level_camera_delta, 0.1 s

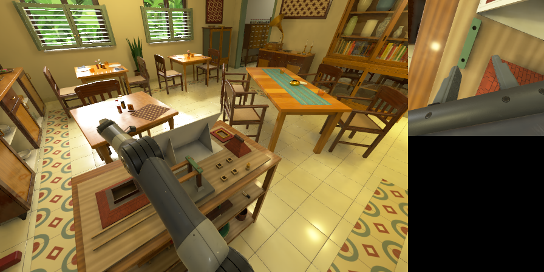R -375 590 633, 12 95 30, 95 -3 -30, 51. Base. Camera 719, 0 59 81, 100 0 0

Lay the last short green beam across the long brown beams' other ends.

R489541521505510501500 B500500500
